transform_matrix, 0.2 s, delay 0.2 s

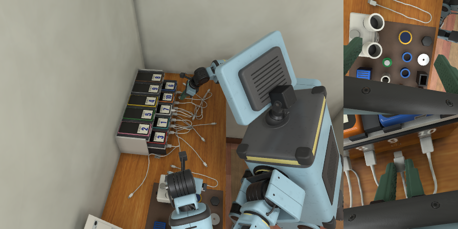R 644 -230 37, 49 18 -86, 34 -94 0, 15. L 335 335 278, 11 -40 -91, -97 -25 0, 110. Base. Camera 181 655 1125, 33 -53 -78, -88 -48 -5
right matrix: 0.805 0.339 0.486 0.644 0.288 -0.941 0.179 -0.230 0.518 -0.004 -0.855 0.037; gripper: 0.015
left matrix: 0.227 -0.968 0.106 0.335 -0.884 -0.250 -0.395 0.335 0.409 -0.004 -0.913 0.278; gripper: 0.110
base: 0.000 0.000 0.000

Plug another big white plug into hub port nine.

right matrix: 0.805 0.341 0.485 0.651 0.290 -0.940 0.180 -0.227 0.517 -0.004 -0.856 0.037; gripper: 0.000
left matrix: 0.227 -0.968 0.105 0.335 -0.884 -0.250 -0.396 0.335 0.409 -0.003 -0.912 0.278
